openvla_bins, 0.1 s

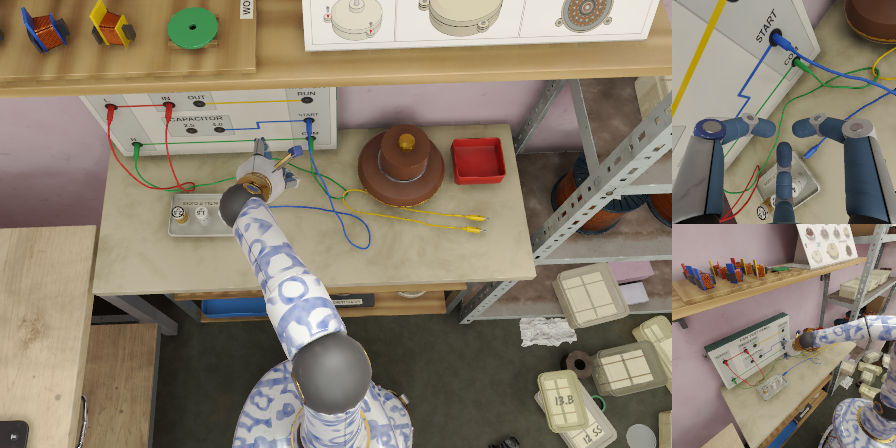R -132 -118 1100, 6 -36 93, 17 92 35, 22, tips 0 -19 133, 16 9 132, -16 10 133. Base. Camera 1129, -1 -36 -93

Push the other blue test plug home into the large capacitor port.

125 130 133 121 129 118 38 128 128 128 128 128 128 128 128 128 128 128 128
